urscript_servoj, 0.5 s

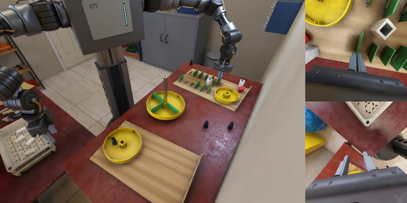R joints 96 65 -121 121 -67 -11 -114, 382 -423 150, 0 0 -100, -97 22 0, 42. L joints 70 75 -110 82 -50 0 26, 369 625 42, 0 0 -100, -95 -31 0, 2. Torso joints 792. Base. Camera 938 -217 679, -65 34 -68, 50 87 -5
servoj([1.6751, 1.1426, -2.1073, 2.1121, -1.1614, -0.1857, -1.9973]) # right
rq_move(158) # right
servoj([1.2296, 1.3075, -1.9218, 1.4268, -0.8802, 0.0052, 0.4486]) # left
rq_move(251) # left
set_torso([0.792])
set_base([0.000, 0.000, 0.0000])

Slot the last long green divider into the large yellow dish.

servoj([1.6747, 1.1431, -2.1074, 2.1114, -1.1608, -0.1857, -1.9986]) # right
servoj([1.2843, 1.3427, -1.8923, 1.4862, -0.9624, -0.0150, 0.4690]) # left
rq_move(255) # left
